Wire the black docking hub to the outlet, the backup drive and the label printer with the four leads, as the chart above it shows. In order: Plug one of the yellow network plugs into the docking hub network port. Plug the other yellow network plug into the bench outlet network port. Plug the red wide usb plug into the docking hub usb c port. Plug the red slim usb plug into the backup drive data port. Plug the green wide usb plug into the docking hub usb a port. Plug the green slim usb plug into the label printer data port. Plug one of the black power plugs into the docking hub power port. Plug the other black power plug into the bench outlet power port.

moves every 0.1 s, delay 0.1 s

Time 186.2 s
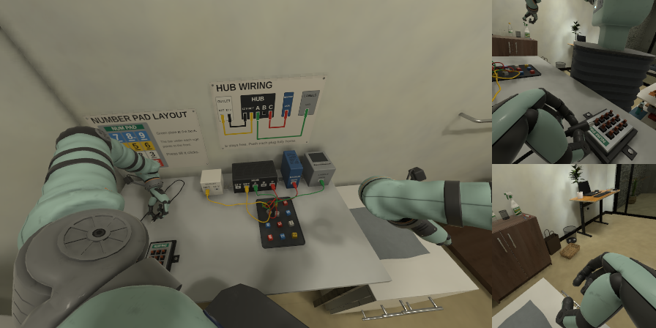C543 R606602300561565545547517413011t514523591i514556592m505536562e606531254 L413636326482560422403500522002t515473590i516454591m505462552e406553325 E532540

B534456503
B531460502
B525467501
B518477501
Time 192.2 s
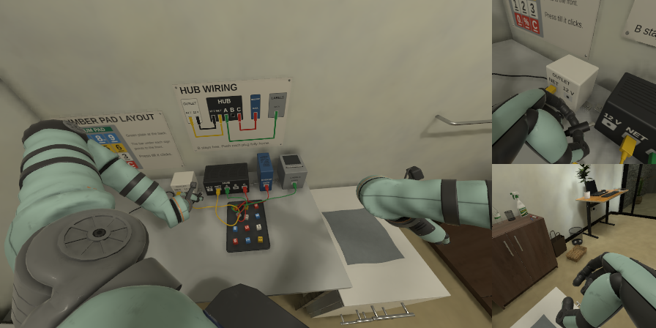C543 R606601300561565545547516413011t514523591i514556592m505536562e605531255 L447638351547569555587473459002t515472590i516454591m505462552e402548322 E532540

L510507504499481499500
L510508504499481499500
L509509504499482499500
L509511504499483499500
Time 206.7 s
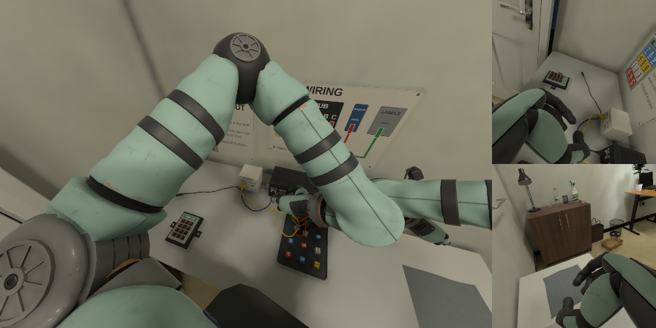C543 R605602300561565545547517413011t514523591i514556592m505536562e602531259 L523589318510554584592464512005t514473590i515448592m505464562e492516319 E532540

B498518581
B498517581
B498517580
B499518579
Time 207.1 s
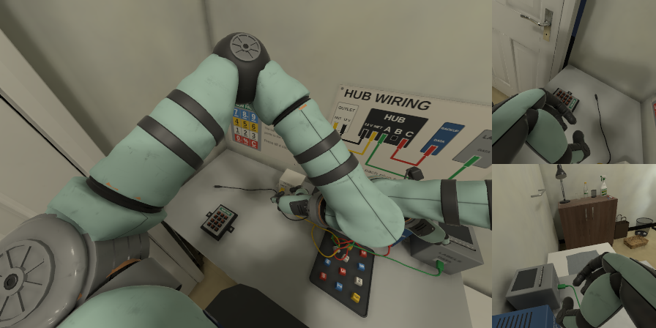C543 R605602300561565545547516413011t514523591i514556592m505536562e602531259 L523589318510554584592464512005t514473590i515448592m505464562e492516319 E532540

B499517577
B498516573
B499515569
B499514565
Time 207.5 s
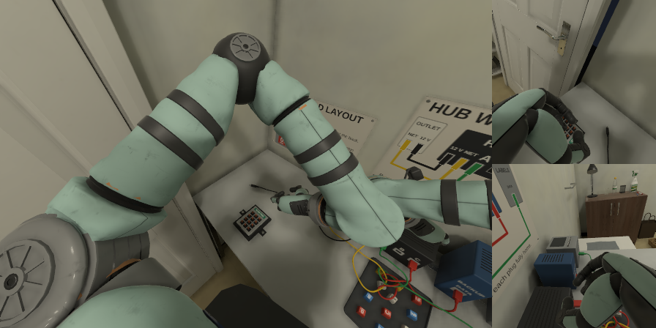C543 R605602300561565545547516413011t514523591i514556592m505536562e603531258 L523589318510554584592464512005t514473590i515448592m505464562e493516319 E532540

B499513561
B499512555
B499511548
B499509542
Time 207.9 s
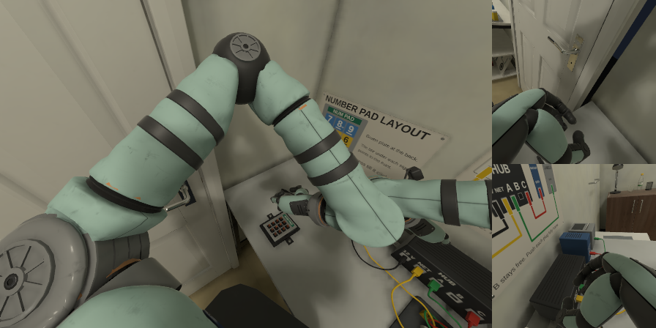C543 R605602300561565545547516413011t514523591i514556592m505536562e603531257 L523589318510554584592464512005t514473590i515448592m505464562e494516319 E532540

B500507534
B500506527
B500504519
B500502511
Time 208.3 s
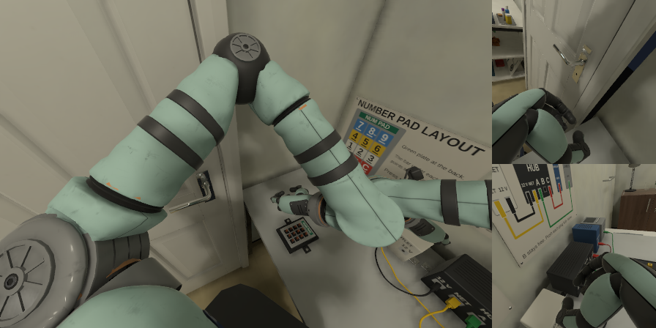C543 R605602300561565545547516413011t514523591i514556592m505536562e604531256 L523589318510554584592464512005t514473590i515448592m505464562e496516319 E532540

hold
hold
hold
E489501
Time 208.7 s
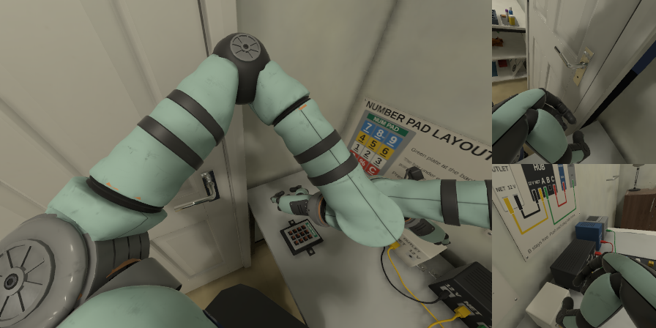C543 R605602300561565545547517413011t514523591i514556592m505536562e604531255 L523589318510554584592464512005t514473590i515448592m505464562e496516319 E532540

E464505
E430511
E399516
E380518
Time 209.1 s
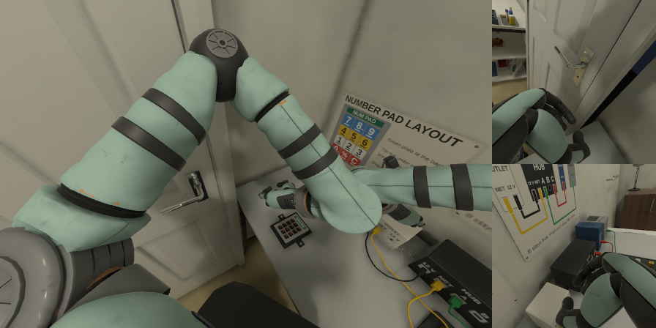C545 R590601319551565556562516424011t514523591i514556592m505536562e598530274 L506588321494554584588464529005t514473590i515448592m505464562e480516317 E521541

E377519
E389517
E417513
E452507
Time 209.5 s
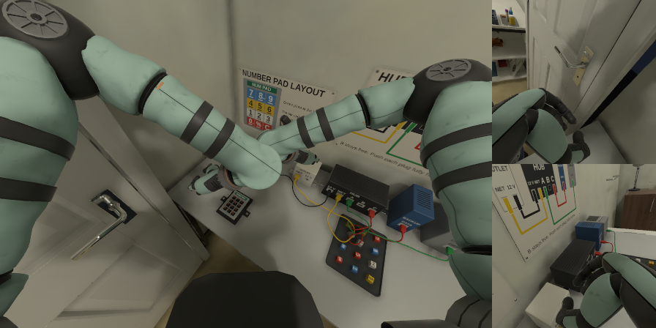C550 R535599353517565574592517464011t514523591i514556592m505536562e563529318 L461586314454554570563464569005t514473590i515448592m505464562e440514297 E492546

hold
hold
hold
hold
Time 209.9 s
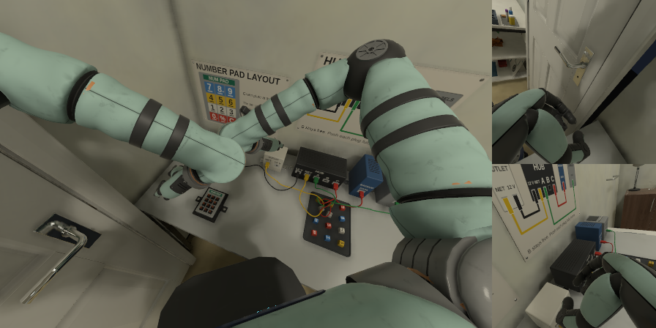C551 R521599357509565576595517475011t514523591i514556592m505536562e553529325 L451586309446554565554464576005t514473590i515448592m505464562e432514290 E485547

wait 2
R499501500501496500500t500498500i500501500
R497504502502492500500
R495505503502489500500
R493506505503486500500
